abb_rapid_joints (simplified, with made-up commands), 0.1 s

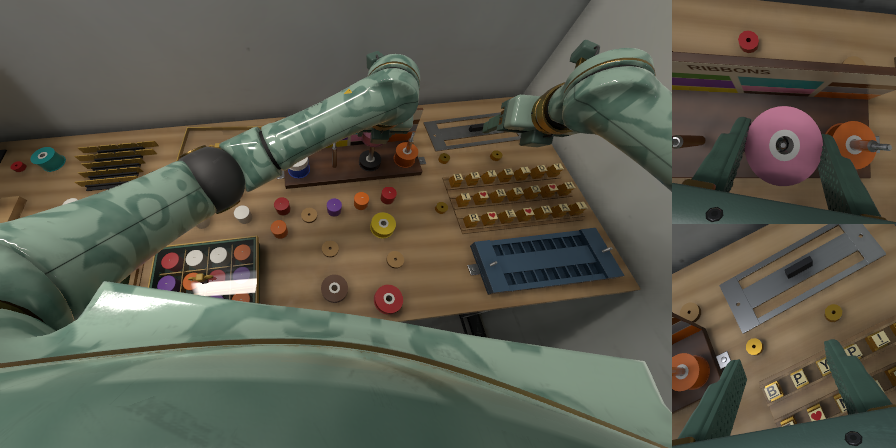R joints 58 52 -56 109 70 -90 -104, 563 -273 176, 57 1 -82, 1 -100 0, 65. L joints 59 0 -61 77 54 -111 -81, 573 -15 124, 50 4 -87, 9 -100 0, 54. Torso joints 354. Base. Camera 121 8 568, 43 6 -90, 14 -99 0
T_ROB_R: MoveAbsJ [57.8,51.8,-56.4,109.0,69.7,-89.9,-103.9], v10, fine, tool0;
T_ROB_R: g_MoveTo 64.7;
T_ROB_L: MoveAbsJ [58.5,-0.1,-60.7,77.4,54.2,-110.8,-81.2], v10, fine, tool0;
T_ROB_L: g_MoveTo 53.7;
Set_torso [353.5];
Set_base [0.0,0.0,0.0];

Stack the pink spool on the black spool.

T_ROB_L: MoveAbsJ [57.3,0.1,-62.8,74.9,51.1,-105.5,-82.6], v150, fine, tool0;
T_ROB_L: g_MoveTo 47.8;
Set_base [0.2,-0.1,0.0];
